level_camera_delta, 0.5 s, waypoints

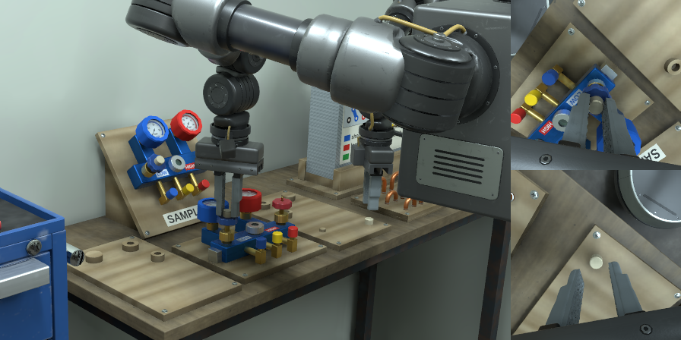R 254 547 1614, 0 100 0, 11 0 -99, 30. L -27 502 1408, 0 100 0, -97 0 24, 16. Base. Camera 595, 1 29 96, 100 -4 0

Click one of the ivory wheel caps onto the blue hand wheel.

R500532500500501500500 L500504500500500500515 B500500500
